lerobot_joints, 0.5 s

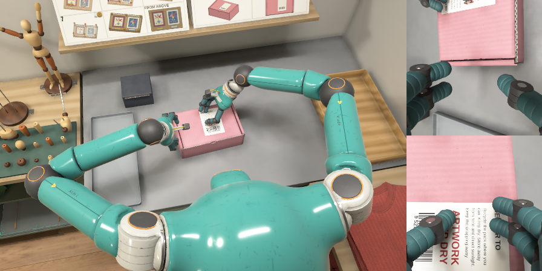R joints 87 42 -88 78 116 -46 35, 527 -11 879, 2 54 -84, 99 7 7, 35, tips 0 -27 146, 12 26 147, -12 23 147. L joints 61 63 -53 133 55 -73 76, 431 119 955, 47 -30 -83, -86 2 -50, 45, tips 0 32 146, 12 -30 146, -12 -30 147. Torso joints 483. Base. Camera -192 150 1944, 51 -11 -85, -20 -98 1
{"right_j1.pos": 87.0, "right_j2.pos": 42.4, "right_j3.pos": -88.0, "right_j4.pos": 78.3, "right_j5.pos": 115.7, "right_j6.pos": -46.4, "right_j7.pos": 35.0, "right_grip.pos": 27, "right_thumb_x.pos": 0.0, "right_thumb_y.pos": -27.5, "right_thumb_z.pos": 145.6, "right_index_x.pos": 11.5, "right_index_y.pos": 25.7, "right_index_z.pos": 146.9, "right_middle_x.pos": -11.5, "right_middle_y.pos": 22.8, "right_middle_z.pos": 146.7, "left_j1.pos": 61.2, "left_j2.pos": 63.2, "left_j3.pos": -52.9, "left_j4.pos": 132.9, "left_j5.pos": 55.0, "left_j6.pos": -72.9, "left_j7.pos": 76.0, "left_grip.pos": 36, "left_thumb_x.pos": 0.0, "left_thumb_y.pos": 31.8, "left_thumb_z.pos": 145.6, "left_index_x.pos": 11.5, "left_index_y.pos": -30.1, "left_index_z.pos": 146.4, "left_middle_x.pos": -11.5, "left_middle_y.pos": -30.0, "left_middle_z.pos": 146.6, "t1.pos": 482.7, "forward.pos": 0.0, "left.pos": 0.0, "turn_left.pos": 0.0}

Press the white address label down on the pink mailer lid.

{"right_j1.pos": 87.4, "right_j2.pos": 55.9, "right_j3.pos": -86.3, "right_j4.pos": 88.6, "right_j5.pos": 118.3, "right_j6.pos": -50.1, "right_j7.pos": 32.9, "right_grip.pos": 48, "right_thumb_x.pos": 0.0, "right_thumb_y.pos": -38.9, "right_thumb_z.pos": 145.4, "right_index_x.pos": 11.5, "right_index_y.pos": 37.7, "right_index_z.pos": 146.8, "right_middle_x.pos": -11.5, "right_middle_y.pos": 39.2, "right_middle_z.pos": 146.8, "left_j1.pos": 61.1, "left_j2.pos": 63.0, "left_j3.pos": -53.0, "left_j4.pos": 132.6, "left_j5.pos": 55.0, "left_j6.pos": -72.8, "left_j7.pos": 75.8, "left_grip.pos": 47, "left_thumb_x.pos": 0.0, "left_thumb_y.pos": 38.9, "left_thumb_z.pos": 145.5, "left_index_x.pos": 11.5, "left_index_y.pos": -37.1, "left_index_z.pos": 146.2, "left_middle_x.pos": -11.5, "left_middle_y.pos": -37.1, "left_middle_z.pos": 146.4, "t1.pos": 483.4, "forward.pos": 0.1, "left.pos": 0.0, "turn_left.pos": 0.0}
